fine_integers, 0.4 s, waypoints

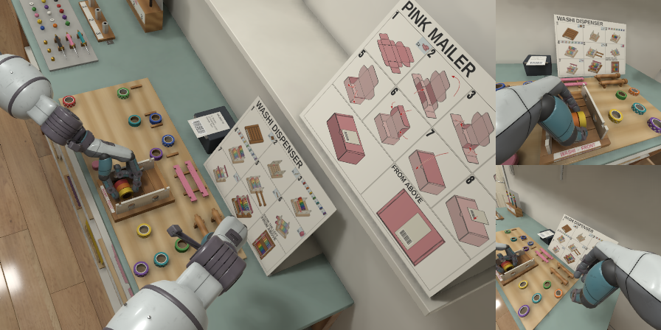R 755 -346 295, -12 29 -95, 92 40 0, 26, tips 21 35 153, 30 81 155, 6 81 155. L 684 26 55, 2 -59 -81, -100 -3 0, 22, tips 21 -28 153, 23 -86 155, 9 -56 79. Base. Camera 403 -839 1388, 39 48 -79, 88 -45 16
75452,-34569,29466,-15732,-23929,-2556,2623,2110,3454,15319,3006,8092,15475,557,8143,15461,68365,2642,5514,18884,-18331,6186,2235,2130,-2796,15320,2261,-8589,15478,899,-5551,7934,0,0,0

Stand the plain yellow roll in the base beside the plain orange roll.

75487,-34596,29471,-15710,-23957,-2542,2634,2096,3470,15318,3005,8139,15459,559,8150,15460,68340,2670,5568,18888,-18331,6182,2756,2125,-2396,15318,2162,-9004,15475,902,-5526,7879,10,10,0
